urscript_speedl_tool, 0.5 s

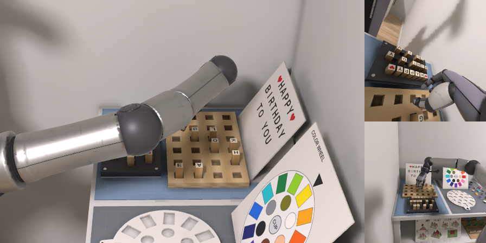R 21 847 1135, -1 100 0, -80 -1 60, 14, tips 13 21 105, 13 58 106, 6 37 61, -8 34 55. Base. Camera 927, 2 60 80, 100 -4 0

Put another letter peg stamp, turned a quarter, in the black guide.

speedl(in_tool([-0.082, -0.205, 0.011, 0.01, -0.01, 1.28]), a=5)
rq_move(211)
set_thumb([0.000, 0.000, 0.000])
set_index([0.000, 0.000, 0.000])
set_middle([0.000, -0.002, 0.002])
set_ring([0.000, 0.000, 0.000])
set_base([0.000, 0.000, 0.000])
